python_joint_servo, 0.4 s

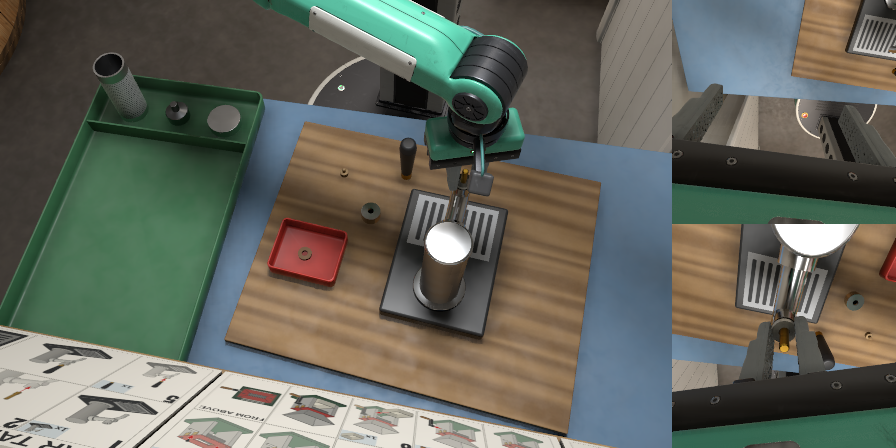R joints 81 -12 -98 64 -95 80 -126, 554 210 1008, 0 0 -100, 41 -91 0, 20. L joints 135 -13 129 108 -130 -59 -68, 499 469 1219, 0 0 -100, 0 -100 0, 110. Torso joints 781. Camera 1019 225 1785, -41 -19 -89, -30 95 -6
right.servo_j([1.420, -0.215, -1.712, 1.124, -1.665, 1.403, -2.204])
right.gripper.move(0.020)
left.servo_j([2.358, -0.231, 2.248, 1.890, -2.274, -1.026, -1.183])
left.gripper.move(0.110)
torso.move(0.781)

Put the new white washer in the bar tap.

right.servo_j([1.420, -0.217, -1.712, 1.121, -1.664, 1.404, -2.206])
right.gripper.move(0.050)
